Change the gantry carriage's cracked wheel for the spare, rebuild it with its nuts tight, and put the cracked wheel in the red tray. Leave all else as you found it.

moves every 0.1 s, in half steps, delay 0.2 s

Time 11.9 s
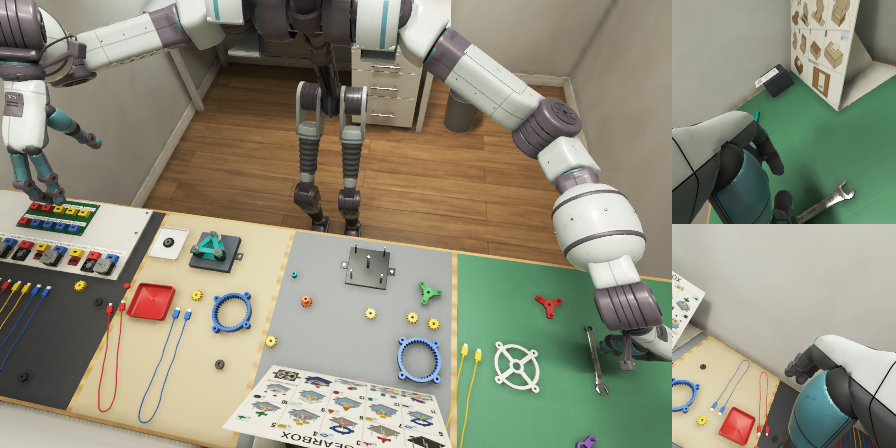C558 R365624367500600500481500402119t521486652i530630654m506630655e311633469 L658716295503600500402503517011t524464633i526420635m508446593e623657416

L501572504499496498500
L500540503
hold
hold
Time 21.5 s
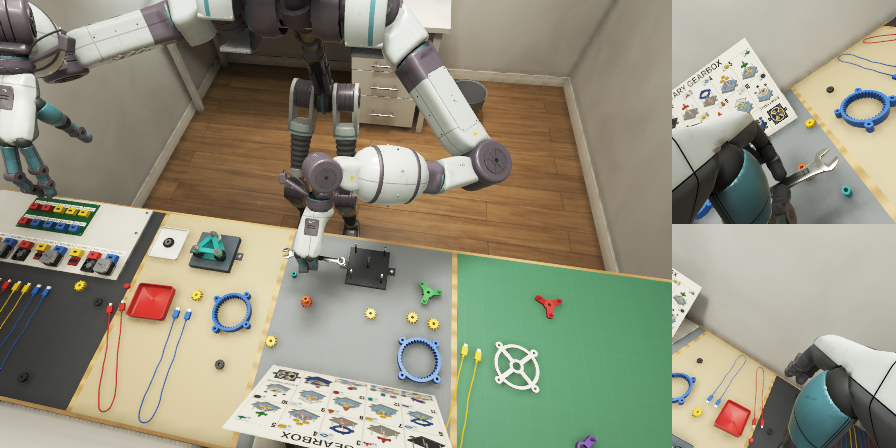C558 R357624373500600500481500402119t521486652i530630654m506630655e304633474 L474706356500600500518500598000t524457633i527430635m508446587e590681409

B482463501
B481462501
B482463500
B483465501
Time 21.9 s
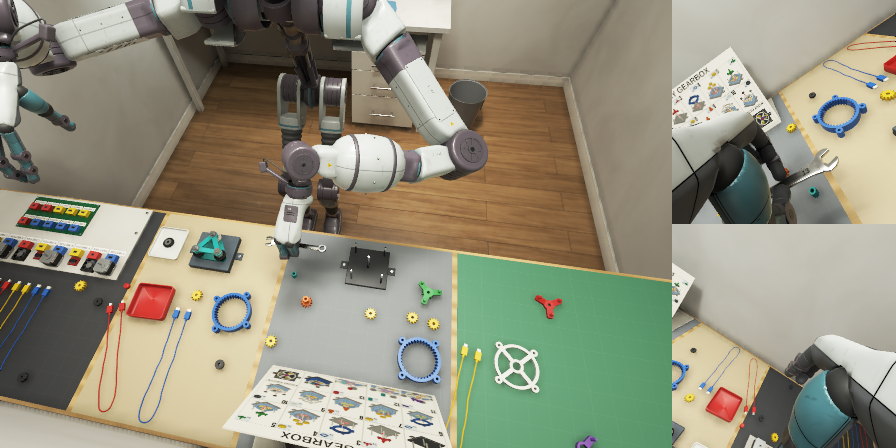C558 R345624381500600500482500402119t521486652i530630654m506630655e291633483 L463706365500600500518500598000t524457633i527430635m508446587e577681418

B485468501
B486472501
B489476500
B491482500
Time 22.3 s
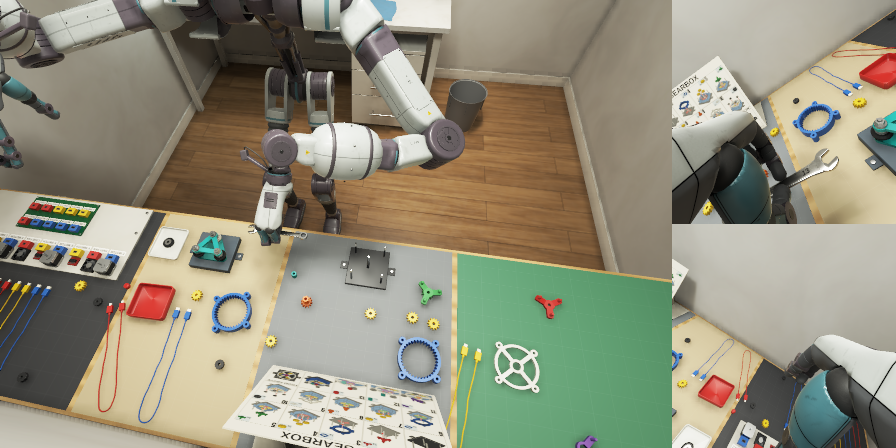C558 R331624392500600500482500402119t521486652i530630654m506630655e278633493 L449706376500600500517500598000t524457633i527430635m508446587e564681428

B494488500
B497494500
hold
hold
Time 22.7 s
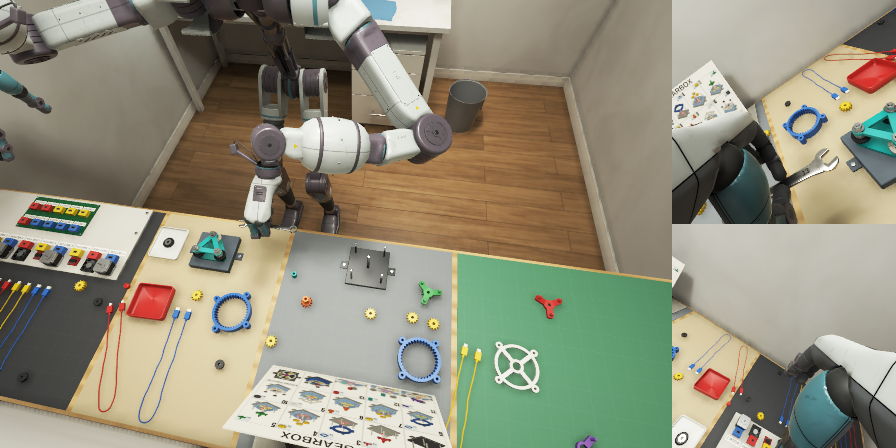C558 R324624397500600500482500402119t521486652i530630654m506630655e271633498 L442706380501600500517500598000t524457633i527430635m508446587e557681434

hold
hold
hold
hold
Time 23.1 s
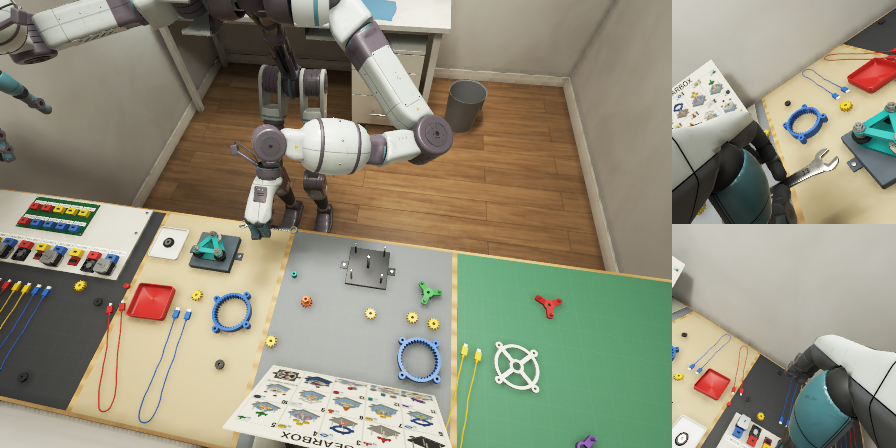C558 R325624396500600500482500402119t521486652i530630654m506630655e271633498 L443706380500600500517500598000t524457633i527430635m508446587e556681434

R502502499 Lt501497500i501504498m500500499
R506504498500500497500
R509506498501500494500
R512508498501500492500 Lt501495498
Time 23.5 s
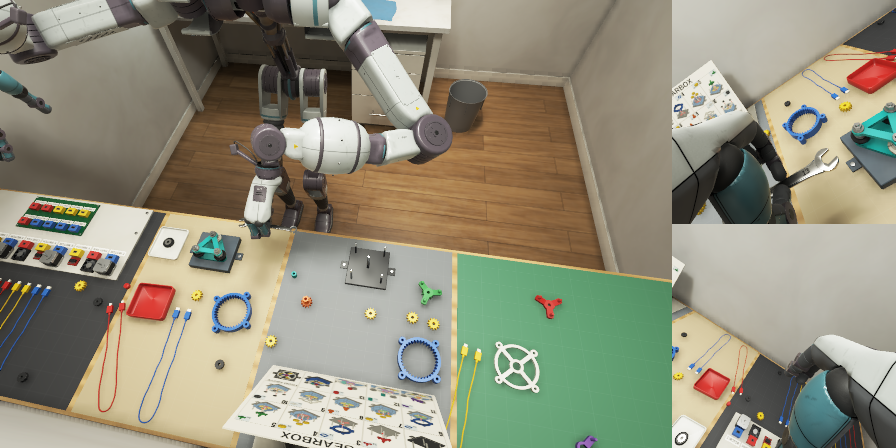C558 R325625396500600500482500402119t521486652i530630654m506630655e271633498 L443706380500600500517500598000t524457634i527430635m509446586e556681434

R516510497500500490500 Lt501494498i501505498m500500499
R523514497500502487500 Lt501494497m500500498
R527518496502502483500 Lt501493497i501506497m500499497
R530520496503502482500
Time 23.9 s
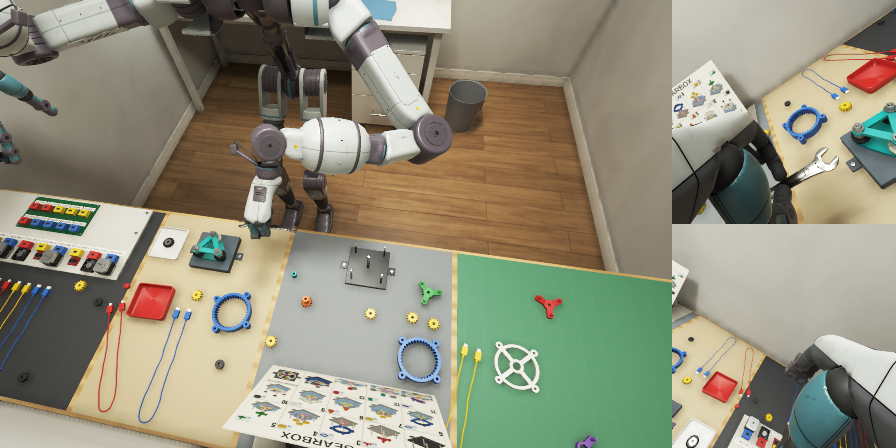C558 R328626396505600500482501402119t521486652i530630654m506630655e271635498 L443706380500600500517500598000t525457634i528430635m509446586e556681434

R532520495504502479500 Lt501492496i501507496m500500497
R537522495504504476500
R542522497504504473500 Lm500500497
R544522498504504471500
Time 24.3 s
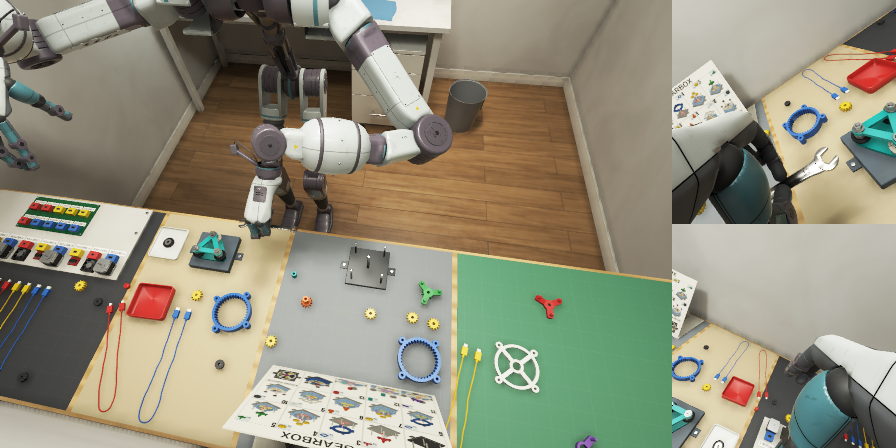C558 R335630395520598502480506402119t521486652i530630654m506630655e271637498 L443706380500600500517500598000t525457634i528431635m509445582e556681434

R547522498506506467500
R548524499508506465500
R551522500510508461500
R552522501511508460500
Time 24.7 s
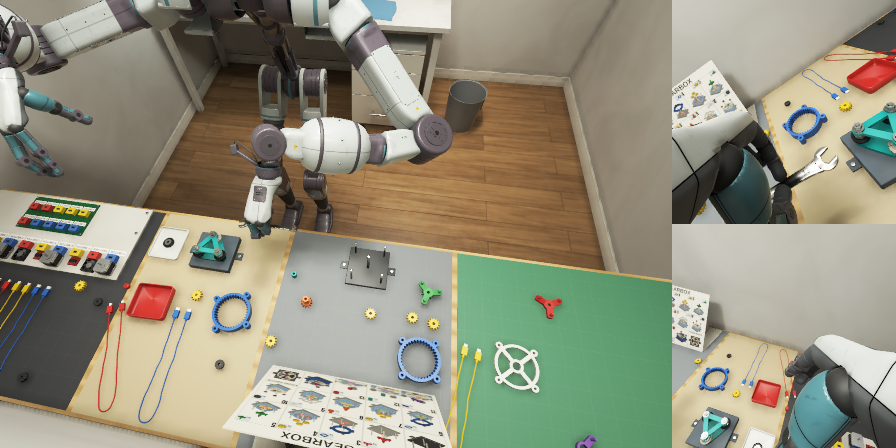C558 R346635394540591505479514403119t521486652i530630654m506630655e272642498 L443706380500600500517500598000t525457634i528431635m509445579e556681434

R554518503514510457500
R555516504516510456500
R553514506519512454500
R552512507522514451500
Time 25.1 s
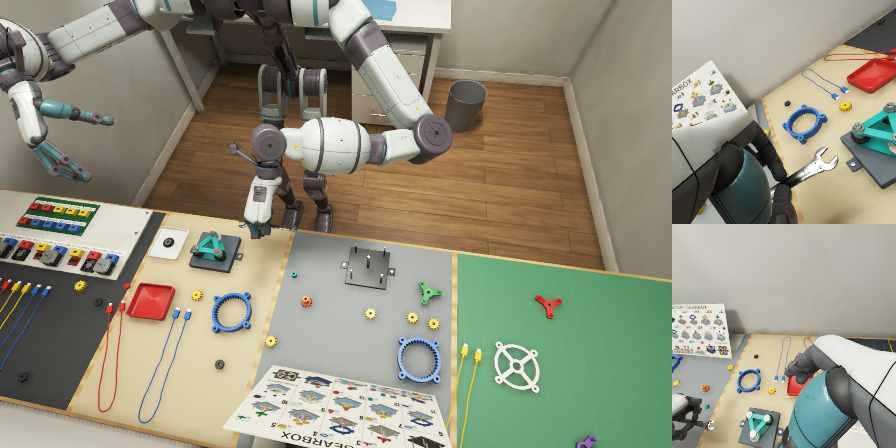C558 R358638395565576509479528406119t521486652i530630654m506630655e273648499 L443706380500600500517500598000t525457634i528431635m509445579e556681434

R549508507524516450500
R545504505527516447500
R541502503530516445500
R537500504532518444500
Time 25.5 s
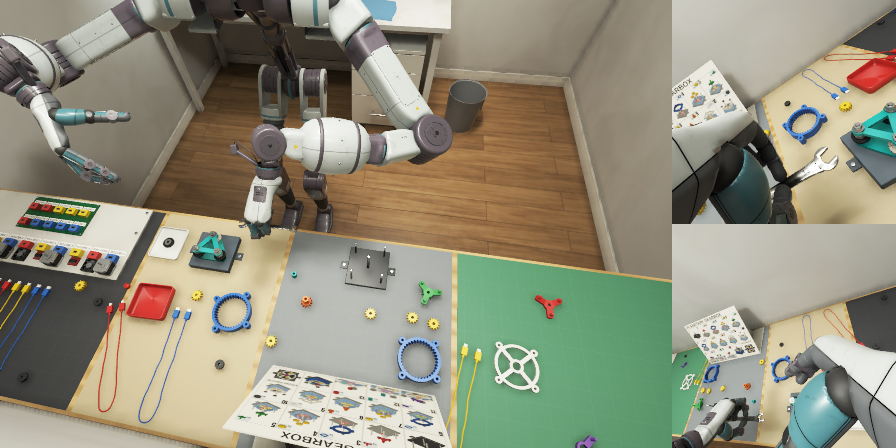C558 R369639396587547510483549414119t521486652i530630654m506630655e275656501 L443706380500600500517500598000t525457634i528431635m509445579e556681434

R531498500536518443500e513548523
R524496501539518443500e516550523
R516496497543518442500
R508496494545520441500
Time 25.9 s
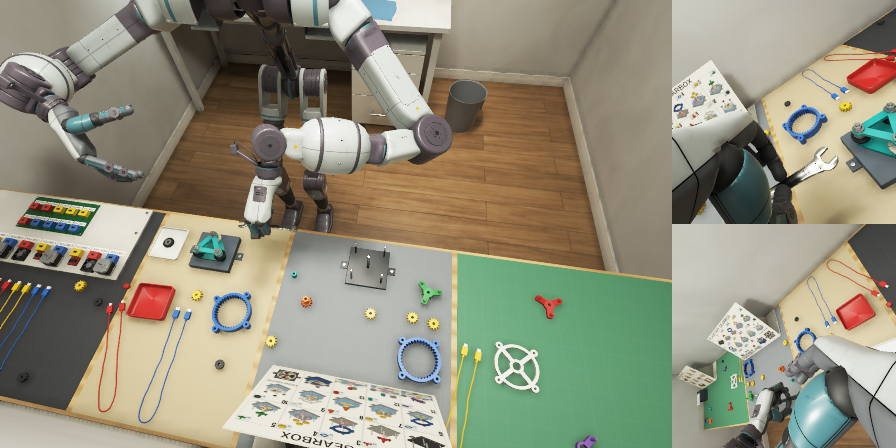C558 R377637396599512506496569428119t521486652i530630654m506630655e277664505 L443706380500600500517500598000t525457634i528431635m509445579e556681434

R502492496551518436500
R494482502560516431500 Lt501491495i501507497m500499499
R485474507568514425500
R477474506572514424500
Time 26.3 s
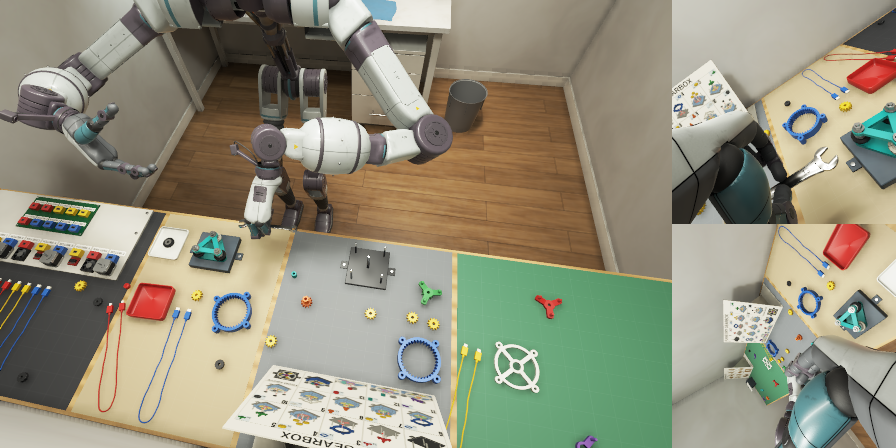C558 R379634394595470490522585452119t521486652i530630654m506630655e280673511 L443706380500600500517500598000t525457634i528431635m509445579e556681434

R470482501575510421500
R462490497577508420500
R458504496579504420500
R453512497579502420500e510524554
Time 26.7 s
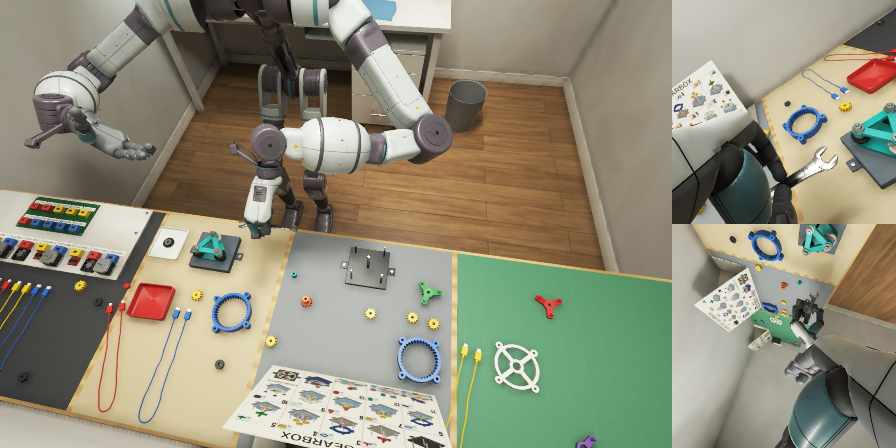C558 R373628394566438457565576491119t521486652i530630654m506630654e281678521 L443706380500600500517500598000t525457634i527431635m509444578e556680434

R452522498578500419500e513524554
R452532498580498417500e514522556
R452538501578496416500
R454548504577496414500
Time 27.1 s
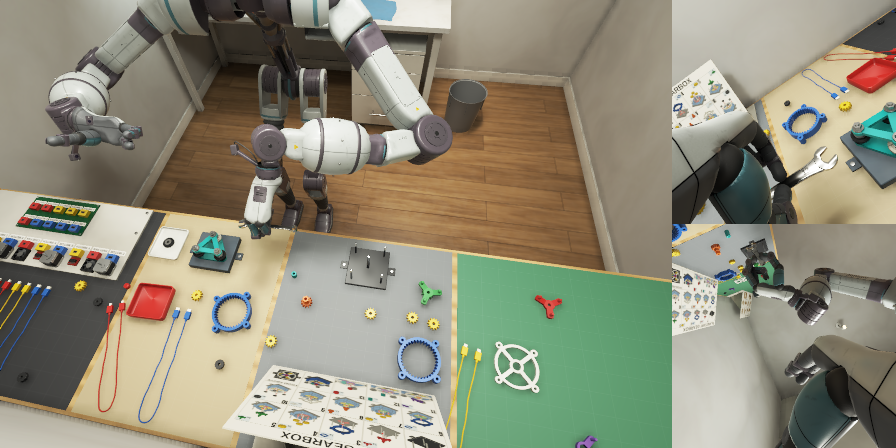C558 R361631391525450417597515520119t521486652i530630654m506630654e283682533 L443706380500600500517500598000t525457634i527431635m509444578e556681434

R458556506577496414500
R462560510576496415500
R467562516573496415500
R471566521570496412500
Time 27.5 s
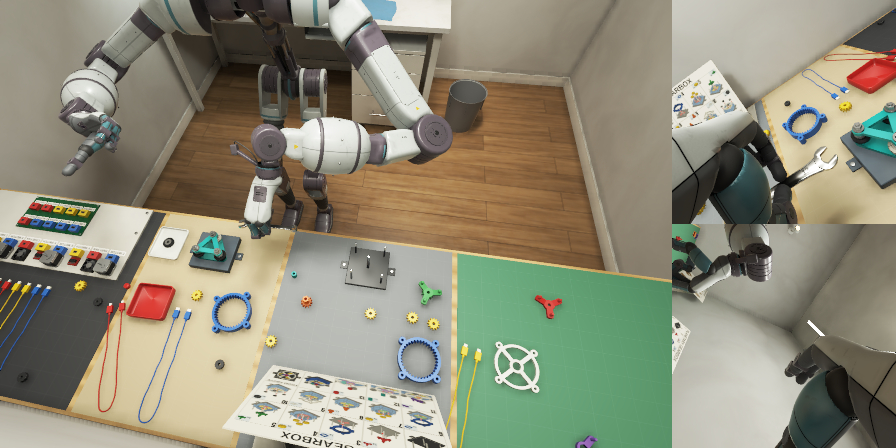C558 R351643391510494401584446512119t521486652i530630654m506630654e284683544 L443706380500600500517500598000t525457634i527431635m509444578e556681434

R475568523570498412500
R479568528569498413500
R484566531566500416500
R488568536563502416500
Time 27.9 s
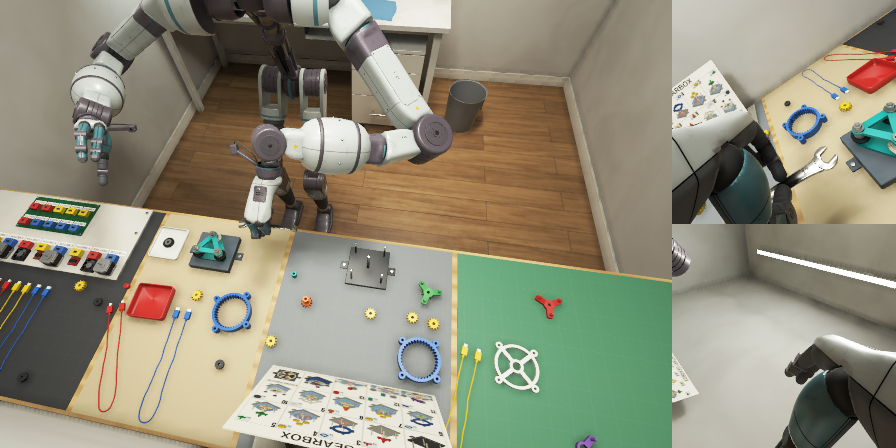C558 R346657395520531407543412480119t521486652i530630654m506630654e286683556 L443706380500600500517500598000t525457634i527431635m509444578e556681434

R493566539563504418500e512494550
R494562541561506420500e508486548
R497558541561508422500e507482546
R500556544559510424500e508482545
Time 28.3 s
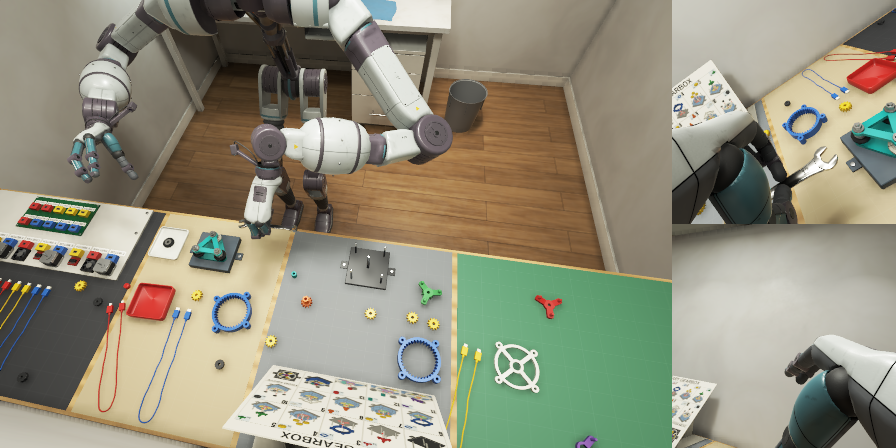C558 R345673404549551429483426435119t521486652i530630654m506630654e288681566 L443706380500600500517500598000t525457634i527431635m509444578e556681434

R505554547559510427500e507482543
R505554547556512429500e507480541
R506550549554514433500e506478539
R509546549555514437500
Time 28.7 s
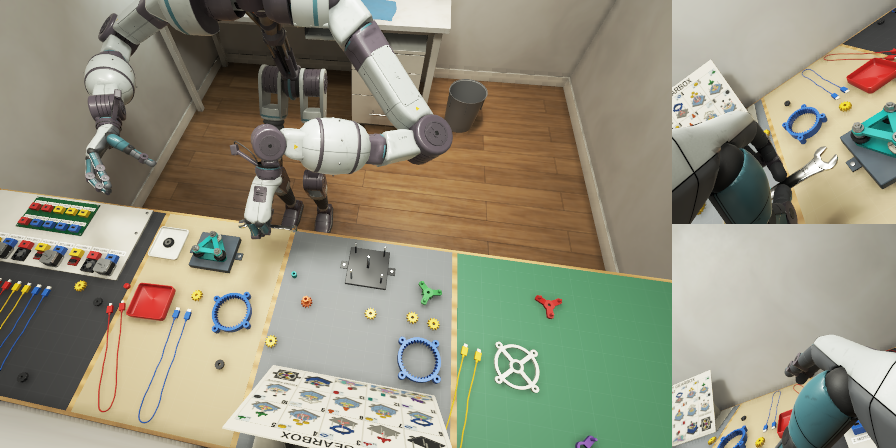C558 R346685414572543445450478416119t521486652i530630654m506630654e290677575 L443707380500600500517500598000t525457634i527431635m509444578e556681434

R512544550553514442500e504478533
R512538550550514444500e503472529
R512538550548514448500e501472527
R513534548548514451500e502476524
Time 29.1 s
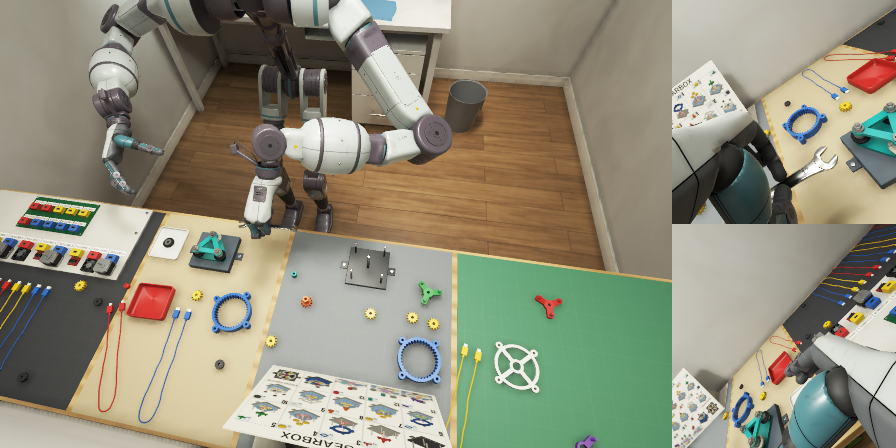C558 R348693425583526450444534424119t521486652i530630654m506630654e291673583 L443706380500600500517500598000t525457634i527431635m509444578e556681434

R515530547546512455500e500476523
R517526546544512459500e499476518
R517524546541512464500e499474518
R515520544538512467500e499474518
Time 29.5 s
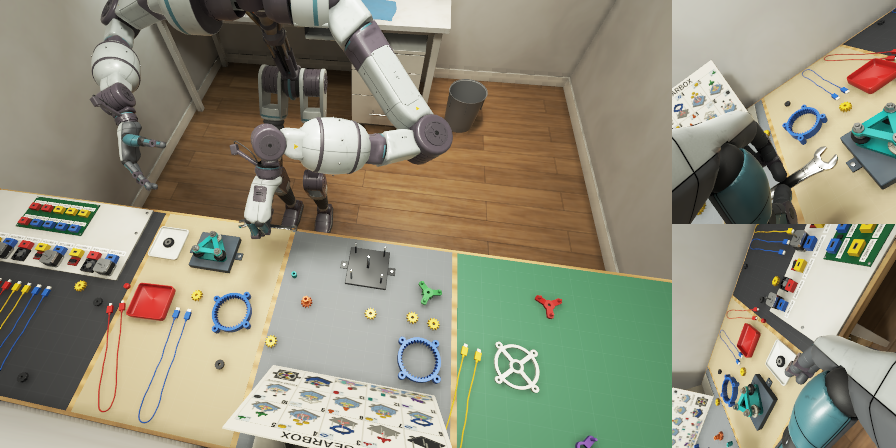C558 R351700435585513448457573448119t521486652i530630654m506630654e292668589 L443706380500600500517500598000t525457634i527431635m509444578e556681434

R514516540536510468500
R515516537534508472500
R515514534530508476500
R514512533526508479500e500484510
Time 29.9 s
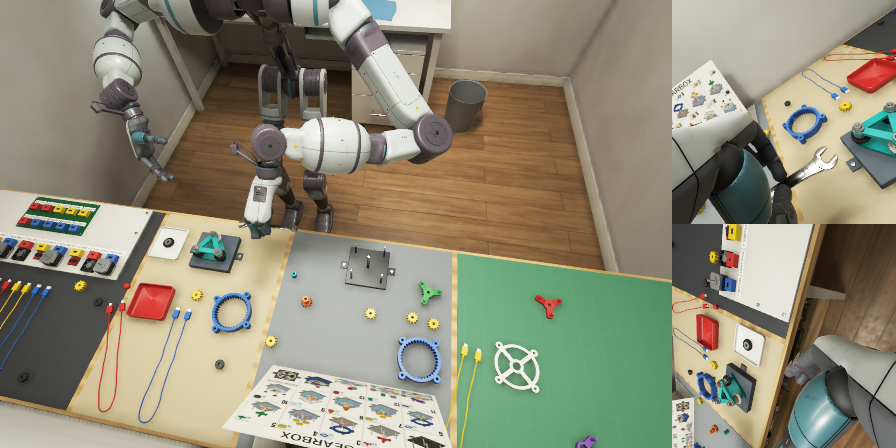C558 R354704443582507444474593474119t521486652i530630654m506630654e293664593 L443706380500600500517500598000t525457634i527431635m509444578e556680434

R511510530525506480500e496482508
R510506525521504485500e495484504
R508504519518504488500e497488503
R508504517515504490500
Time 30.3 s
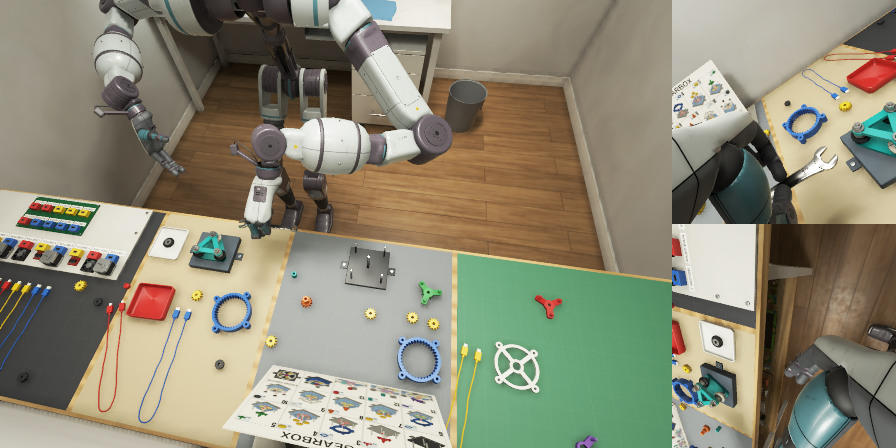C558 R357706450580505440488599493119t521486652i530630654m506630654e293661596 L443706380500600500517500598000t525457634i527431635m509444578e556681434

R506504513511502491500 Lt500490494i501506497
R505502509506502495500
R501500504503500497500
hold
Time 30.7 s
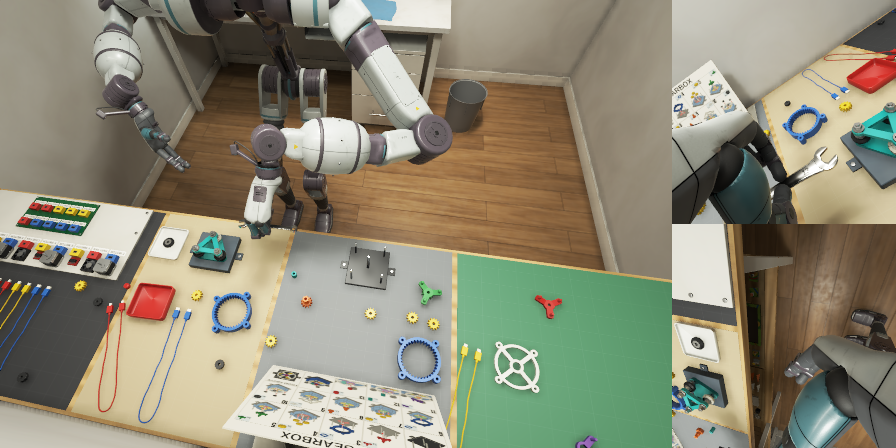C558 R358707453579506439495600503119t521486652i530630654m506630654e293659597 L443706380500600500517500598000t524457634i527430635m509444578e556681434

hold
hold
hold
R499524496t500502501i500498501m500498500 L488500507500492500500
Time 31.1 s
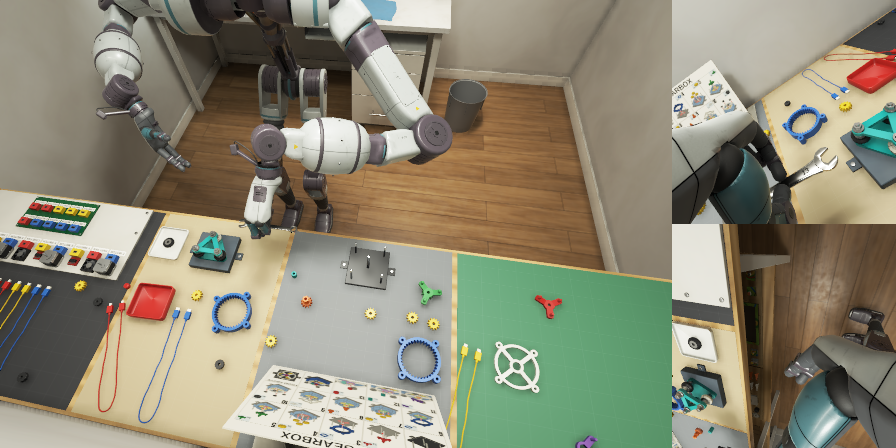C558 R358707453579506439496600504119t521486652i530630654m506630654e293659597 L443706380500600500517500598000t524456634i527430635m509444578e556681434

R498550488t500505501i500494501m500494500 L474502516500480500500
R496576483t500508501i500492501m500491500 L456506525499468498500
R495586478t500510501i500491500m500490500 L446506531499460498500
R496578483t500510500i500491500m500490500 L451504529499464498500
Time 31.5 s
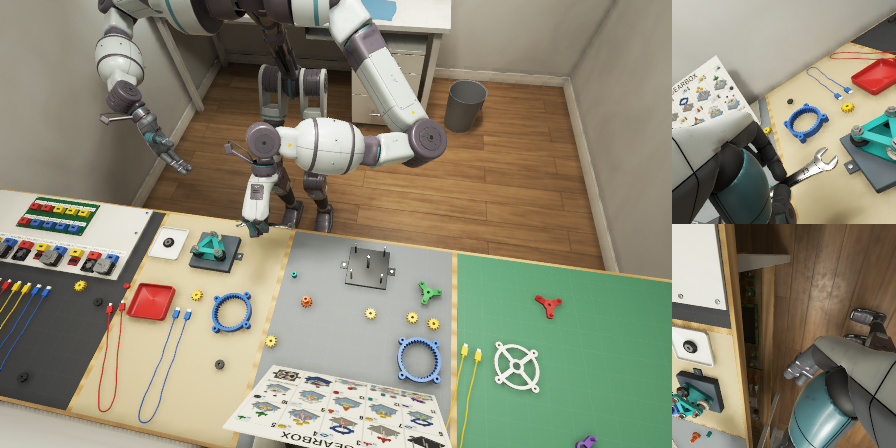C558 R359713452579506439496600504115t522490653i530624655m506626654e292660595 L440707382500600500508500600000t524456634i527430635m509444578e553683432

R497556490t500511500i500490500m500489500 L464502522499474498500
R499542493501502502500t500510500i500490500m500489500e496512483 L471502518499480498500e446514482
R501542494t500511500i500490500m500489500e496512483 L471502518500480500500e463470458
R498540491t500511500i500490500m500490500 L471502518500480500500e479416427
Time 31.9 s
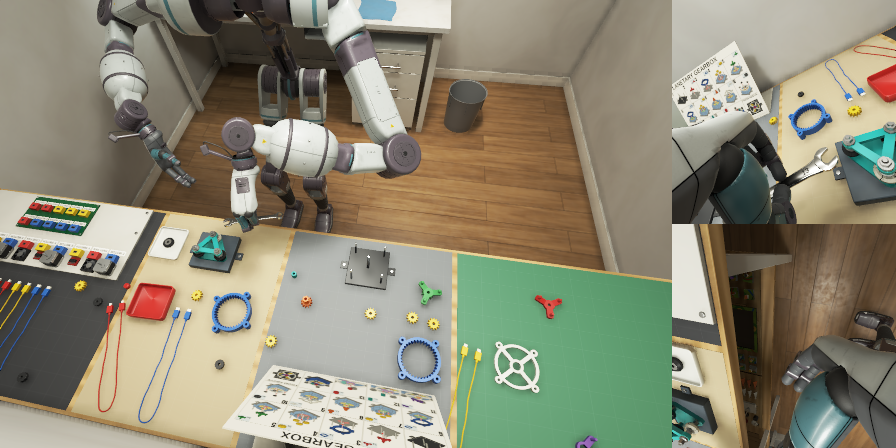C558 R358727448579505439496600503088t522504653i530612655m506612654e290665589 L430708387500600499486501599000t524456634i527430635m509444578e536691428

R497534493t500510500i500489500m500490500 L471500515499480498500e485378412
R498526494t500509500i500489500m500489500 L474502516500480497500e476376416
R499522496t500509500i500489500m500489500 L476500515502480499500e465386428
R500524497t500509500i500489500m500489500 L477502516503482500500e458404442
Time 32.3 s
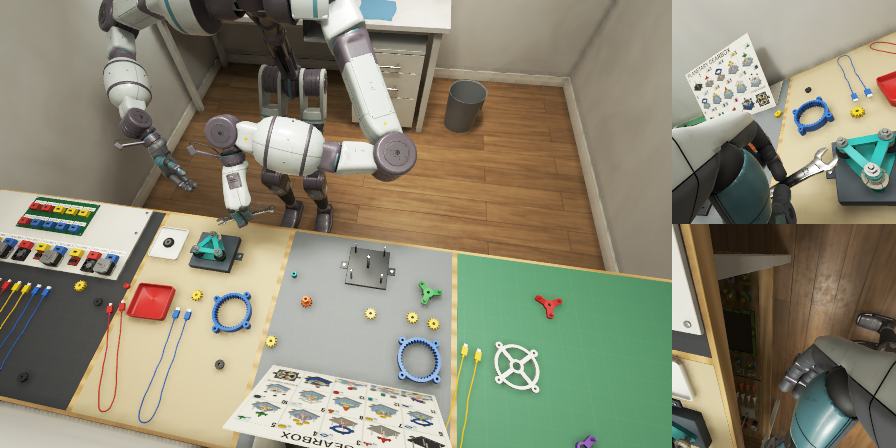C558 R358735447579506439496600504061t522517653i530598655m506599655e290668586 L425708391501600497472503596000t524456634i527430635m509444578e531678416

R499520496t500509500i500490500m500489500 L471502518503478500500e445404444
Rt500510500m500495500 L459502526502470499500e411388441
Rt500509500i500495500m500495500 L446504531500460497500e381382442
Rt500503499i500495499m500497499 L437504536500454497500e363396454
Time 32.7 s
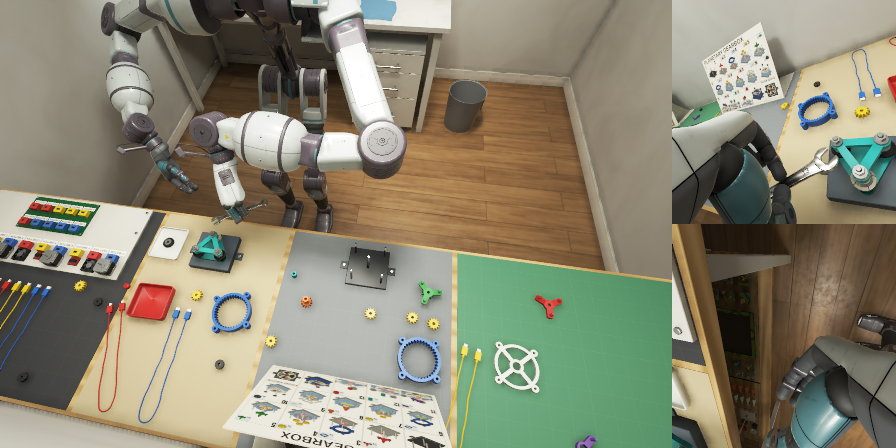C558 R358739446579506439496600504036t522528653i530584655m506584655e291671585 L419709394501600498457502590000t524456634i527430635m509444578e522657403

Rt501513496i500488497m500492498 L432510540500452497500e360424470
Rt500501500i500499500m500499500 L426522539500456497500e362462486
Rt500504500i500498500m500499500 L421540539502462499500e368490499
Rt501511497i500494498m500497499 L420560531502474499500e377488507
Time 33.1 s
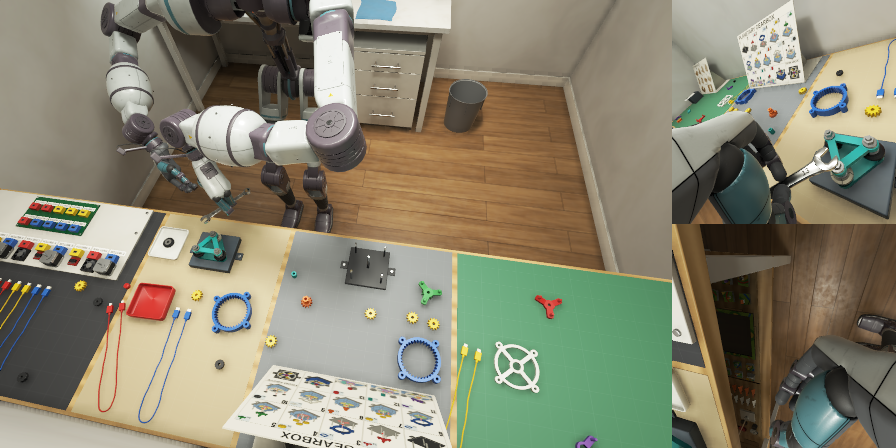C558 R357739446579506439496600504017t522539651i530575653m506578653e291671584 L407711402502600497431504572000t524456634i527430635m509444578e496637394

Rt499498501i500503501m500501501 L427574521500486500500e385474511
L439578514e410496513
L453576512e439528516
Rm500501500 L474564506e467538514
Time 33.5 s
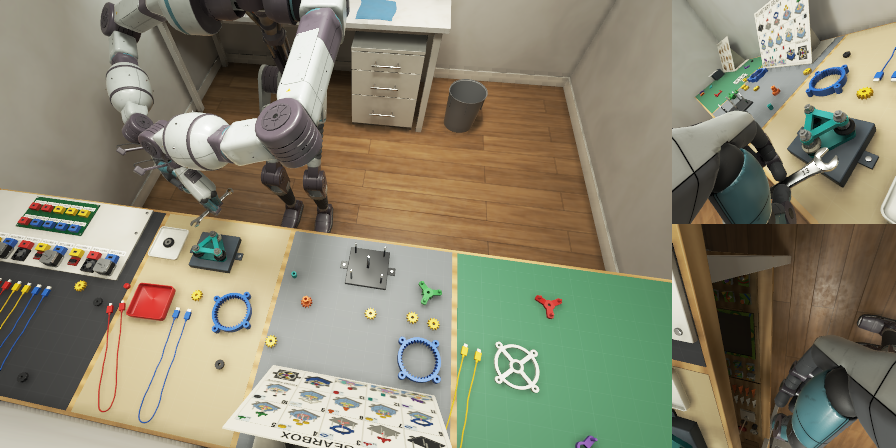C558 R357739446579506439495600504011t522544651i530573653m506577653e291671584 L393722407504600497420504560000t524456634i527430635m509444578e470633395

L490550503e486532509
L498530501e497520503
L500510500
R500500500
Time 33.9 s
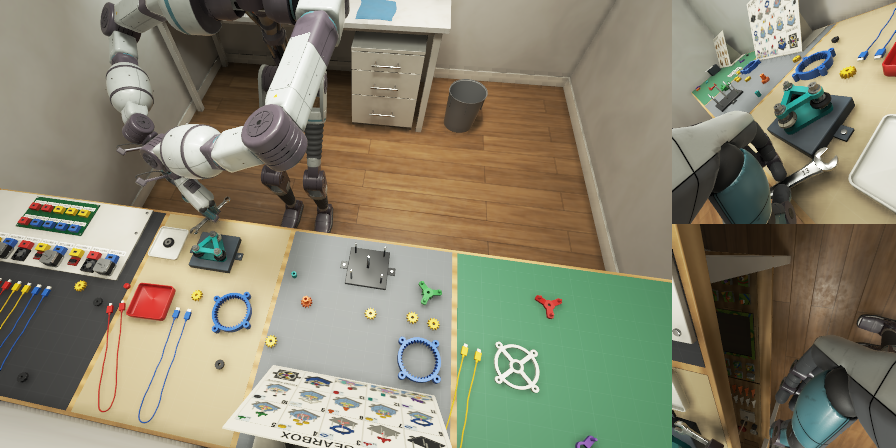C558 R357739446579506439495600504023t521536653i530580655m506580654e291671584 L386737408504600498420504560000t524456634i527430635m509444578e460639398

hold
hold
L500504500
L499508498
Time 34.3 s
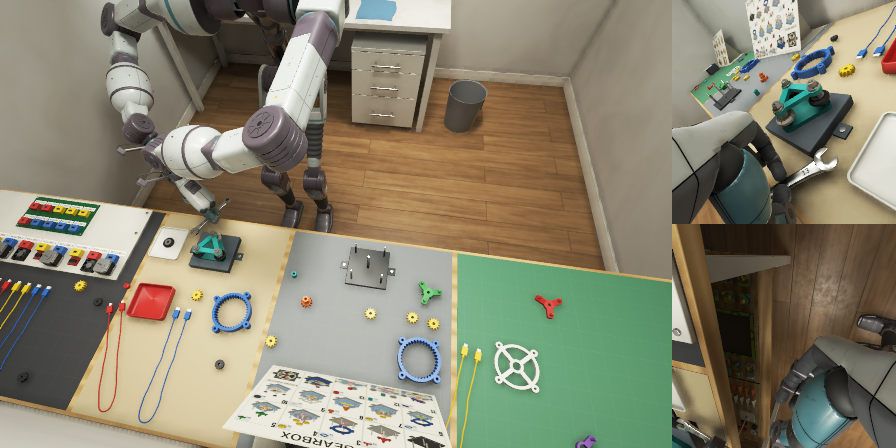C558 R357739446579506439495600504023t521536653i530580655m506580654e291671584 L386737408503600498420504560000t524456634i527430636m509444578e460640398

L499512498
L499510498
L499512498
L500512497
